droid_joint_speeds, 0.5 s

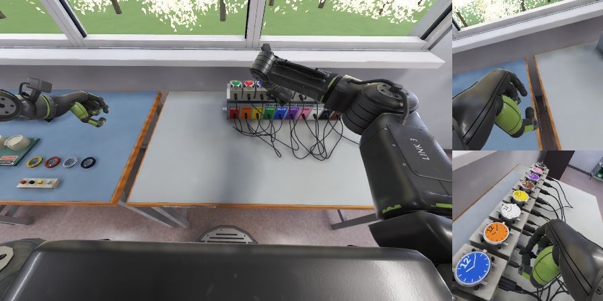R joints 88 19 -92 68 52 -101 142, 639 -197 141, 34 3 -94, 1 -100 -3, 1, tips 19 34 107, 19 55 108, 7 45 63, -10 43 56, -22 42 51. L joints 53 94 -55 107 95 -40 30, 468 416 192, 15 -40 -90, -98 -18 -8, 13, tips 17 -27 107, 17 -67 108, 6 -44 74, -10 -40 66, -21 -39 59. Torso joints 446. Base. Head 1 56. Camera 95 4 554, 56 1 -83, 2 -100 0

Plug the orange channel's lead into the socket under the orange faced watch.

[0.00, -0.03, 0.00, -0.07, -0.01, 0.02, -0.03, 1.00, -0.002, 0.004, -0.002, 0.001, -0.005, -0.003, 0.000, 0.000, 0.000, 0.000, 0.000, 0.000, 0.000, 0.000, 0.000, 0.00, -0.01, 0.00, 0.00, 0.00, 0.00, 0.00, 0.87, 0.000, 0.000, 0.000, 0.000, 0.000, 0.000, 0.000, 0.000, 0.000, 0.000, 0.000, 0.000, 0.000, 0.000, 0.000, 0.000, 0.000, 0.000, 0.000, 0.00, 0.00]
